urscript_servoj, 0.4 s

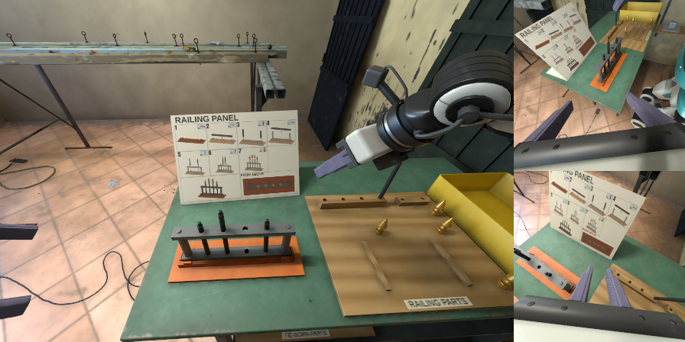R joints 104 57 -89 120 -97 69 -142, 509 -165 247, 51 27 -82, 47 -88 0, 32. L joints 99 123 -85 130 126 -71 -47, 303 351 231, 43 -56 -71, -80 -61 0, 128. Torso joints 345. Base. Camera 156 -1 525, 78 -1 -63, -1 -100 0
servoj([1.8210, 1.0009, -1.5513, 2.0919, -1.7001, 1.2063, -2.4852]) # right
rq_move(191) # right
servoj([1.7326, 2.1426, -1.4857, 2.2635, 2.2055, -1.2444, -0.8244]) # left
rq_move(0) # left
set_torso([0.345])
set_base([0.000, 0.000, 0.0000])

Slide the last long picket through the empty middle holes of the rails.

servoj([1.8414, 1.1173, -1.5764, 1.9757, -1.7104, 1.2368, -2.5284]) # right
servoj([1.7318, 2.1424, -1.4862, 2.2642, 2.2042, -1.2435, -0.8241]) # left
set_base([0.000, 0.000, -0.0002])
